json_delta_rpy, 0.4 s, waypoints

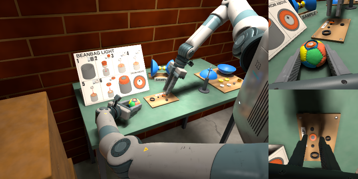R 341 -485 49, 29 15 -95, -46 89 0, 29. L 511 -348 20, -40 -87 -31, -91 42 0, 56. Base. Camera 376 406 616, 16 -82 -55, -98 -20 2

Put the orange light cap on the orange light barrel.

{"right": {"position": {"x": 9.5, "y": 3.6, "z": -25.0}, "rotation": {"roll": -0.9, "pitch": -2.3, "yaw": -0.4}}, "left": {"position": {"x": -0.1, "y": -0.1, "z": -0.4}, "grip": 0.43}}
